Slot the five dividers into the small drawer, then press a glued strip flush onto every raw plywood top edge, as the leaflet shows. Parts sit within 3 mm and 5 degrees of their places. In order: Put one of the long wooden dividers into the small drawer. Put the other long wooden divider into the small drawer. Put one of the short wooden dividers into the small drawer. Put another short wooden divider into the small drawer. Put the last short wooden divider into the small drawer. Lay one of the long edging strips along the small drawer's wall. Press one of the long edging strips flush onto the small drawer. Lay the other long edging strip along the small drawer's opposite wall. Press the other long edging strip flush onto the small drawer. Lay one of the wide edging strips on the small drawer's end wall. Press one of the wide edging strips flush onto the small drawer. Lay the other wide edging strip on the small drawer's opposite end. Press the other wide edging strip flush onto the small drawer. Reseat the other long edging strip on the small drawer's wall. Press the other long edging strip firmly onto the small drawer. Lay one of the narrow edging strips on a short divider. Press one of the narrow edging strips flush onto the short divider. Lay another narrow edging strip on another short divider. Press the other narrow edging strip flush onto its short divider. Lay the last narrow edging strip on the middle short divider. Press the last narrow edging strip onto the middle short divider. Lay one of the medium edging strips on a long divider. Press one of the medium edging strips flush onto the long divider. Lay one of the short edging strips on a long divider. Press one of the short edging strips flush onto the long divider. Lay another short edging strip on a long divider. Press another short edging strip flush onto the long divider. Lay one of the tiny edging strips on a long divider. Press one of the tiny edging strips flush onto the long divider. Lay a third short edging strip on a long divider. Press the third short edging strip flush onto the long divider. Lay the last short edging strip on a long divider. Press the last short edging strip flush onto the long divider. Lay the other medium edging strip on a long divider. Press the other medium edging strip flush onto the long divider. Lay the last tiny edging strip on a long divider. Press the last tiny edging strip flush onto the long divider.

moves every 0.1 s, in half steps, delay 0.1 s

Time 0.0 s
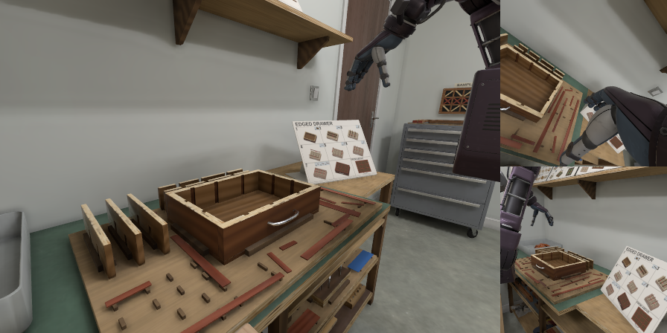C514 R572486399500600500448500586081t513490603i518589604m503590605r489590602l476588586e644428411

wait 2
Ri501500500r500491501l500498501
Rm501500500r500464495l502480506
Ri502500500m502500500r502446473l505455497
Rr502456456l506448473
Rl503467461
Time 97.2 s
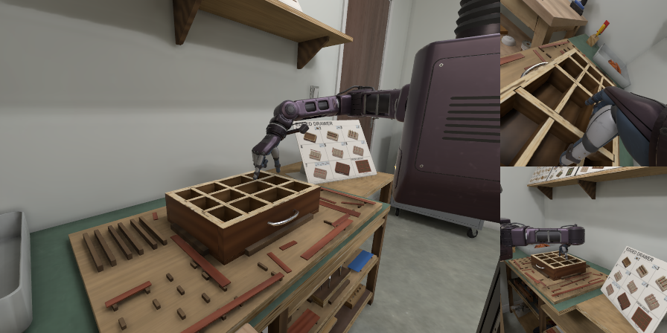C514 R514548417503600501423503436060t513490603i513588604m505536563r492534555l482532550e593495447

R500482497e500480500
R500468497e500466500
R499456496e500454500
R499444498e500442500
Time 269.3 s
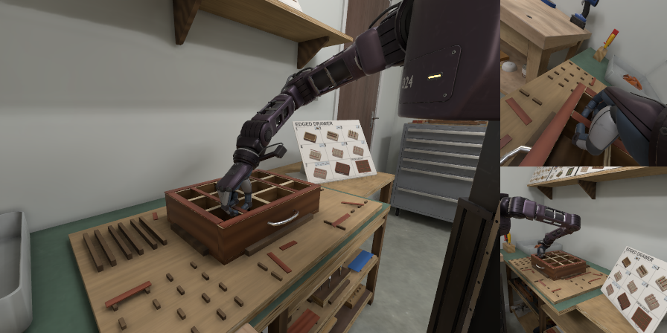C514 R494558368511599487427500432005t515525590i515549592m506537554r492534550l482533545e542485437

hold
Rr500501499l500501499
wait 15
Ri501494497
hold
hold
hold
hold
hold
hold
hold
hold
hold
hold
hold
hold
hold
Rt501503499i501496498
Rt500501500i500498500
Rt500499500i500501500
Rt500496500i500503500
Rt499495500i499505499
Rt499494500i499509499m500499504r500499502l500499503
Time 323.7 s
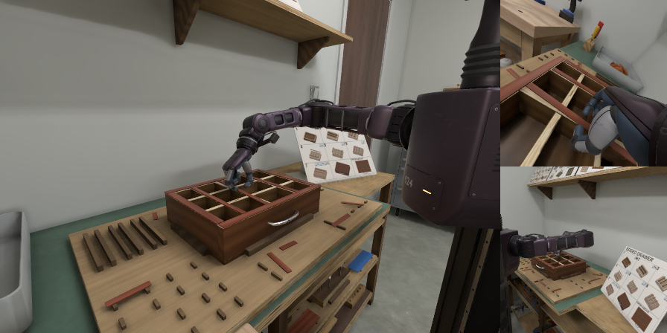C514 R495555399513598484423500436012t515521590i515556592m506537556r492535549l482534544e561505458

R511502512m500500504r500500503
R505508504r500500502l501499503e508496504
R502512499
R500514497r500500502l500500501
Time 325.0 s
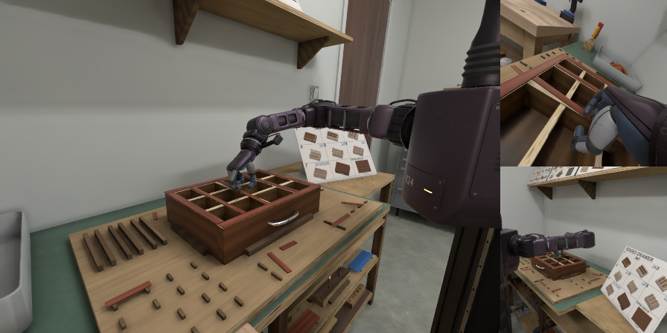C514 R497556402512598484423499436013t514521590i514557591m506536562r492534555l482533550e564505459

R475480503503496500500i498507503
R462490502504494502500t500499500i499502500
R467508502504494502500i500498498
R483520500
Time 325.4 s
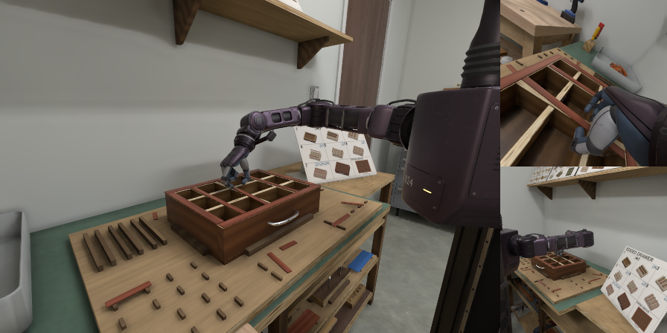C514 R491554403512598486425500434017t514519590i513563593m506536562r492534555l482533550e561505458

R497518500501500502500
R502510499i500499500
hold
hold
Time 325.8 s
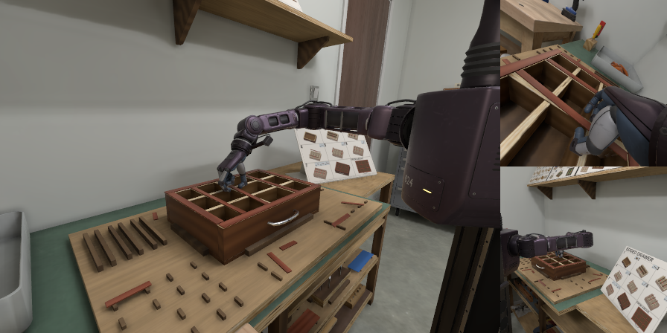C514 R490557403512598487426500433017t514519590i514560591m506536562r492534555l482533550e559506457

Rt501504500i501495500
hold
Ri501495500
Rt500502500i500495500
Rt500502500i500495500
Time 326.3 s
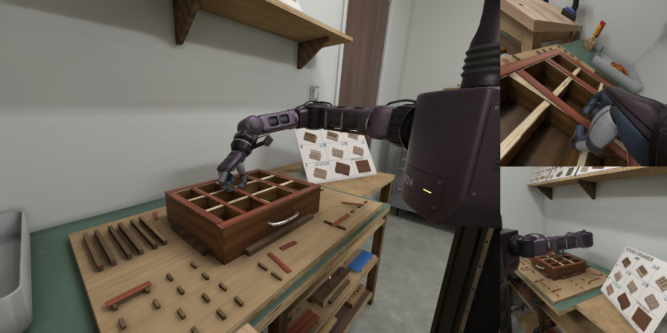C514 R490557403512598487426500433010t515523590i515555592m506536562r492534555l482533550e559506457

Rt499498500i500495500
Rt500497500i501495500
Ri501495500
Rt500499500i500499500
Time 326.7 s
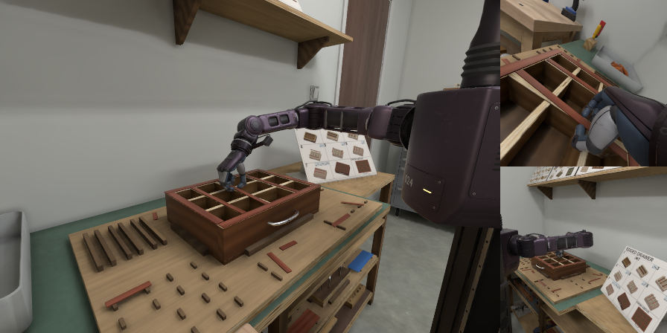C514 R490557403512598487426500433008t514522590i515550592m506536562r492534555l482533550e559506457

Rt501507498i501494496m500500499r500500499l500500499
Rt501515494i502487491m500500498r500500498l500500498
Rt503522489i505481485m500500497r500500497
Rt502521489i504479483m500500497l501500498
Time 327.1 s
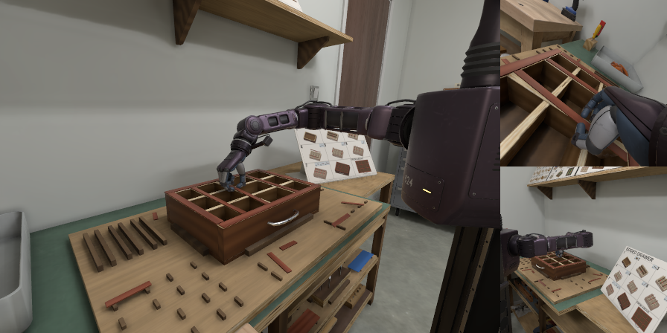C514 R490557403512598487426500433004t515526589i517549592m506536560r492534553l482533548e559506457

Rt502522488i504477482m500500497r500500498l501501498
Rm500500497r500500498
Rt503521487i505477481r500500498l500500498
Rm500500497r500500498l500500498
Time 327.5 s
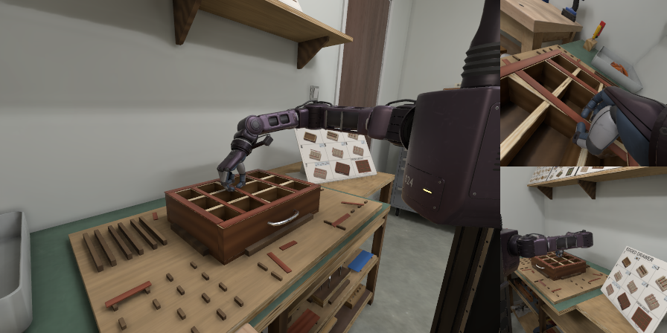C514 R490557403511598487426500433003t515527590i515549593m506536556r492534551l483533546e559506457

Rt503521486i506476480r499500498
Rm500500498r499500498l500500498
Rm500501498r500501498l500501498
hold
Rm500501499r500501499
Rm500501499r500501499l500501499
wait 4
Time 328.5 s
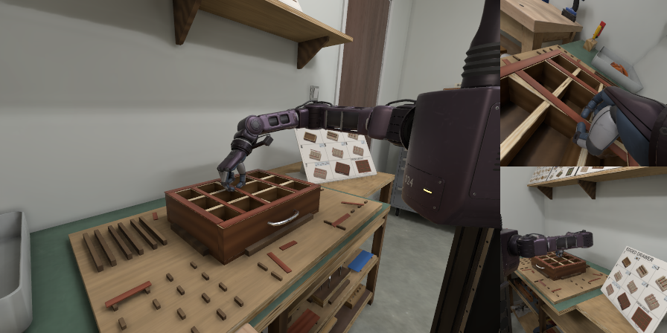C514 R490557403511598487426500433004t514527590i515549593m506538552r492536547l482535542e559506457

hold
hold
hold
hold
hold
Rt503521487
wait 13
Ri506476479
hold
hold
hold
Rt502511494i503486491
Rt499500500i500499500
Rt500498500i500502500
Rt500495500i500504500
Rt500492500i499510499m500499502r500500501l500499501
Rm500499505r500497503l500498504
Rt500499500i499504499r500498505l500499503
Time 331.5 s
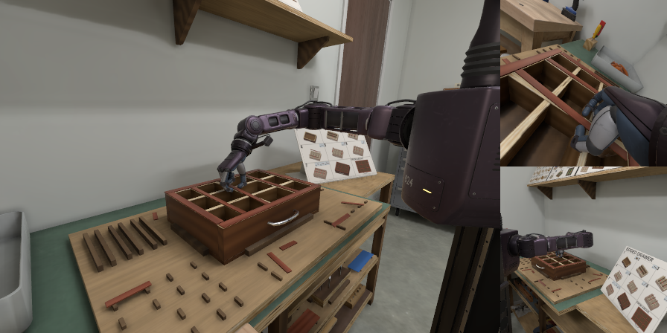C514 R490557403512598487426500433014t514521590i515556592m506537553r492536548l482534543e559507457

Rm500500505r500499503l501498503
R500492497m500500505r500500502l501500504
R500482497m500500505r500501503
R500476497
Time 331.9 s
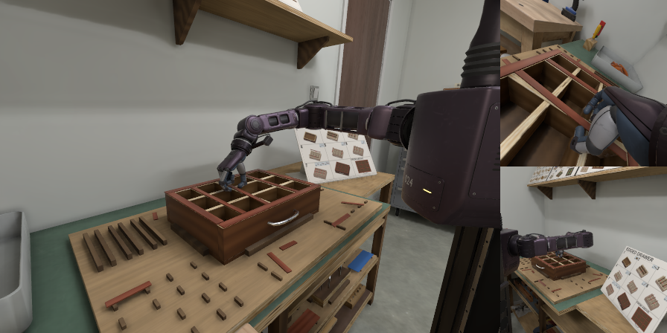C514 R490556403512598487426500433014t514521590i514558592m506537561r492534552l482533548e559506457

R502474499r499500503
R502480499l500500501
hold
Rr500500501
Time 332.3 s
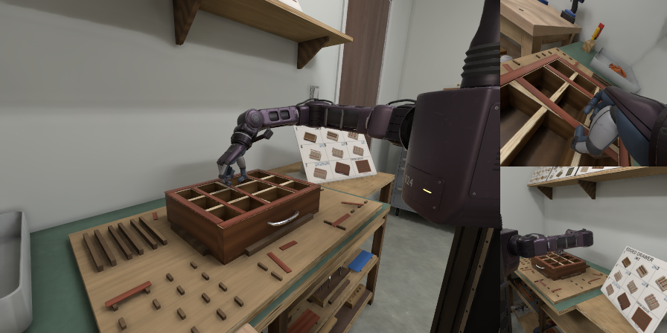C514 R490552403512598487426500433014t514521590i514558592m506537562r491534555l482533550e559505457

hold
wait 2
R488500511t499491501i499509500
R474500526
R460500543500498500500
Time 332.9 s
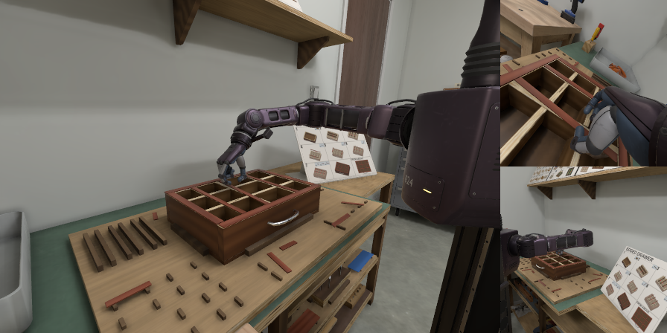C514 R489552404512598487426500433016t514520590i514560592m506537562r491534556l482533550e559505457

R451502552e477504485
R460510543501498502500
R476520525
R491526509
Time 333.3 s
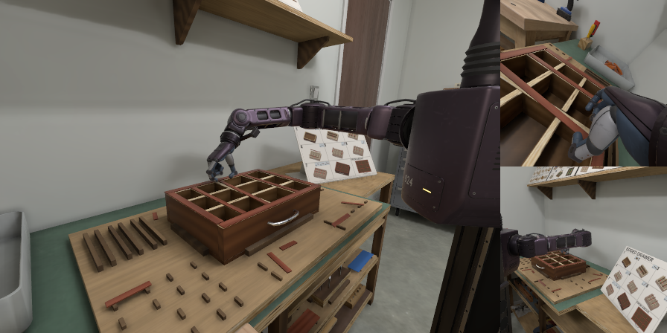C514 R481553413512598487426500432027t513512591i513567592m506537562r491534556l482533550e555506454

R498524501
R502514499
hold
hold
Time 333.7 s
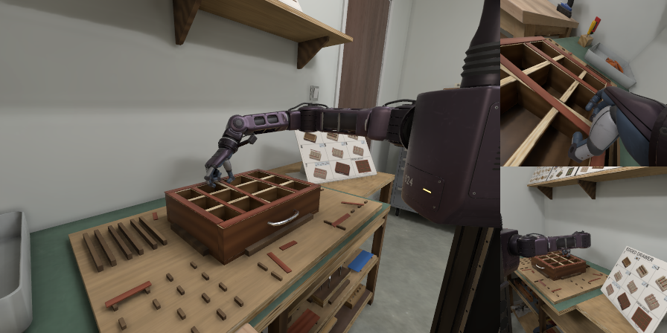C514 R479558415511599487427500432027t513512591i513567592m506537562r491534556l482533550e554509453

Rt501505500i501495500
hold
Ri500495500
Ri501495500
Ri501495500
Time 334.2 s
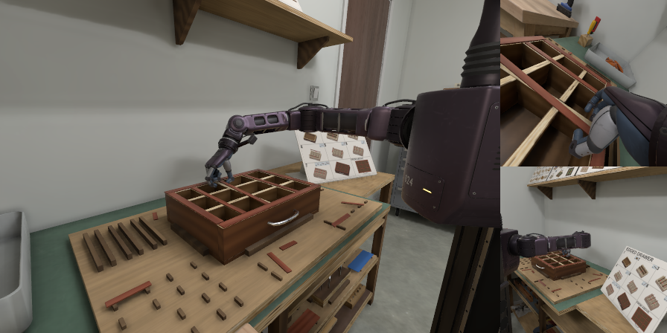C514 R479558415511599487426500432020t514517591i514562592m506537562r491534556l482533550e554509453

Ri501495500
Rt500503500i500495500
Rt500504500i500495500
Rt500505500i500495500
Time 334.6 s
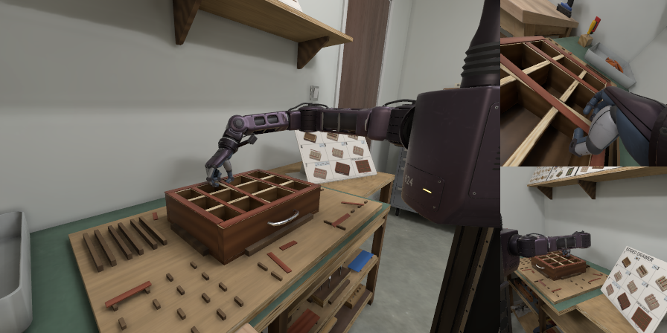C514 R479558415511599487426500432015t514519591i515555592m506537562r491534556l482533550e554509453

Rt500502500i501495500
Rt500499499i501495500
Rt500501499i500498499
Rt500506498i500496497m500500499r500500499l500500499
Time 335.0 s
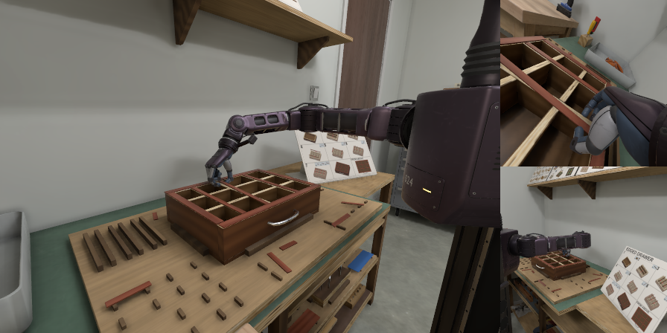C514 R479558415511599487426500432012t514519591i515551592m506537562r491534556l482533550e554509453

Rt500511496i501493495m500500497r500500497l500500498
Rt501513495i502489494
Rt501511495m500500497l501500498
Rt501509496i502488494m500500497r500500498l501500498
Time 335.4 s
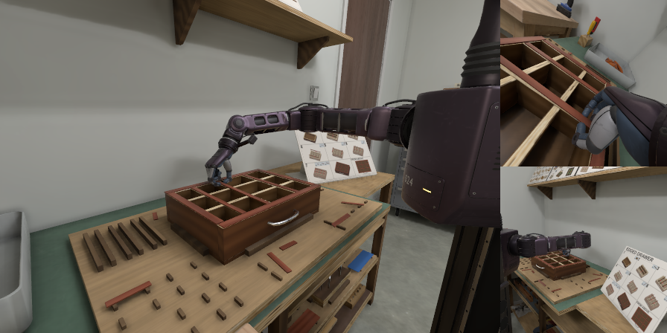C514 R479558415511599487427499432003t515528588i515549591m506537560r491534553l482533548e554509453

Rr500500498
Rt501506498i502492496
Rt500502499i500497498m500500501r500500501
Rt500498501i500501500l500500501
Rt499496501i499503500
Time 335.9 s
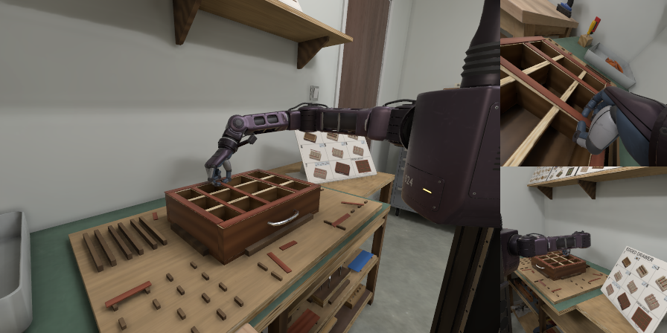C514 R479558415511599487426500432002t515528589i516549591m506537557r492534552l482533546e554509453

Rt499495501i499504500
Rt500496500
Rt500500499i500503500m500500501
Rt501500500i499504500m500500502r500500501l500500501
